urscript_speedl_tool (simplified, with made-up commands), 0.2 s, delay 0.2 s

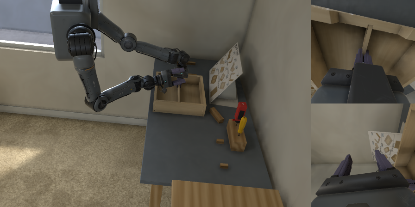R 237 956 1533, 96 -21 18, 21 98 4, 70. L 250 1144 1708, -1 100 -6, 100 1 -5, 7. Base. Camera 1192, 5 61 79, 100 -8 0

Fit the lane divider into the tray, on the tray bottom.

right: speedl(in_tool([0.000, 0.000, 0.000, 0.00, 0.00, 0.00]), a=5)
right: rq_move(65)
left: speedl(in_tool([0.000, 0.000, 0.000, -0.02, 0.00, 0.00]), a=5)
left: rq_move(179)
set_base([0.000, 0.000, 0.00])
